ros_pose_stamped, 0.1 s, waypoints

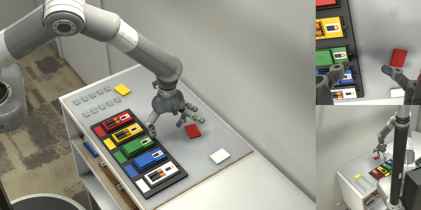R 628 -114 86, 1 0 -100, 99 14 1, 78, tips 0 -60 176, 30 125 157, 0 41 172, -30 121 161. Base. Camera 299 -1163 1248, 19 70 -69, 96 -29 -2
pose: {position: {x: 0.6276, y: -0.1143, z: 0.0857}, orientation: {x: 0.657, y: 0.754, z: 0.002, w: 0.004}}
gripper: {position: 0.0781}
thumb: {thumb_x: 0.0000, thumb_y: -0.0601, thumb_z: 0.1759}
index: {index_x: 0.0303, index_y: 0.1246, index_z: 0.1571}
middle: {middle_x: 0.0000, middle_y: 0.0413, middle_z: 0.1719}
ring: {ring_x: -0.0303, ring_y: 0.1207, ring_z: 0.1606}
base: {forward: 0.0000, left: 0.0000, turn_left: 0.000}

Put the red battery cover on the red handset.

pose: {position: {x: 0.6778, y: -0.1064, z: 0.0839}, orientation: {x: 0.674, y: 0.739, z: 0.006, w: 0.007}}
gripper: {position: 0.0606}
thumb: {thumb_x: 0.0000, thumb_y: -0.0472, thumb_z: 0.1734}
index: {index_x: 0.0303, index_y: 0.1247, index_z: 0.1573}
middle: {middle_x: 0.0000, middle_y: 0.0347, middle_z: 0.1611}
ring: {ring_x: -0.0303, ring_y: 0.1243, ring_z: 0.1572}
base: {forward: 0.0008, left: 0.0000, turn_left: 0.000}
